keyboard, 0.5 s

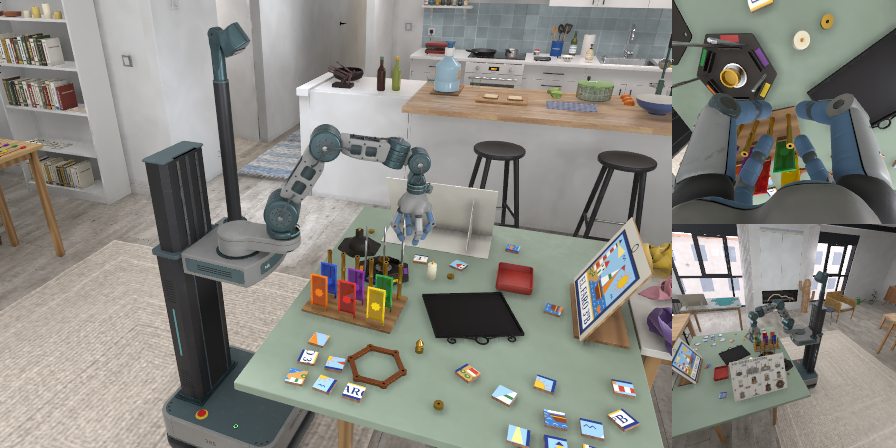R 249 794 1476, -1 100 0, 15 0 -99, 48, tips 0 -34 157, 33 0 157, 0 33 157, -33 0 158. Base. Camera 1801, 0 45 89, 100 0 0

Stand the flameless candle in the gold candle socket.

> d72 f61 w50 x1
